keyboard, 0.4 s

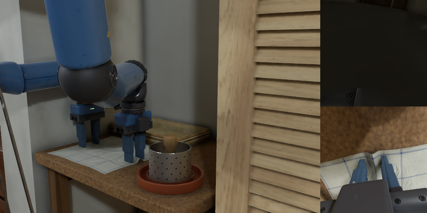R -74 317 936, 0 100 0, -70 0 -71, 29. L -225 317 1081, 0 100 0, 70 0 71, 39. Base. Camera 330, 0 19 98, 100 1 0

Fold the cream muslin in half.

R> d1 x20 L> d2 w2 x20
